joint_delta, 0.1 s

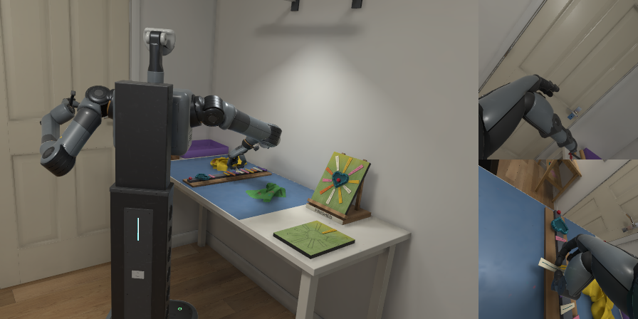R joints 29 65 -40 70 -70 69 74, 543 -329 74, 18 -6 -98, -8 99 -8, 1, tips 17 33 108, 25 56 109, 6 45 63, -14 43 56. L joints -51 15 46 141 -95 22 -134, 365 421 381, 91 -40 -12, -41 -90 -11, 96, tips 17 13 122, 29 -106 123, 6 -107 125, -18 -107 121. Torso joints 682. Camera -1472 -353 683, 96 0 -27, 3 -100 8

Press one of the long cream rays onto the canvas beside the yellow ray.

R311603608645551300517499t501506498i500495497m500500500r500500500 L501501500499497500503500
